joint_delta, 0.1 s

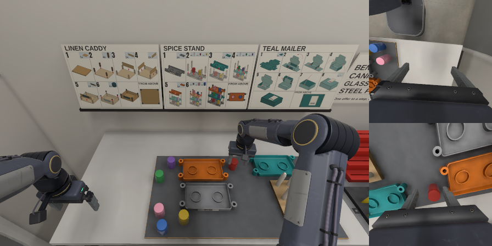R joints 5 49 0 80 -25 52 19, 557 -255 99, 0 0 -100, 15 99 0, 62. L joints -9 -1 -30 124 -25 52 -7, 298 348 217, 0 0 -100, 0 100 0, 110. Torso joints 585. Base. Head 0 41. Camera 57 0 787, 75 0 -66, 0 -100 0

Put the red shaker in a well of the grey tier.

R509513521475484513419500 E499500
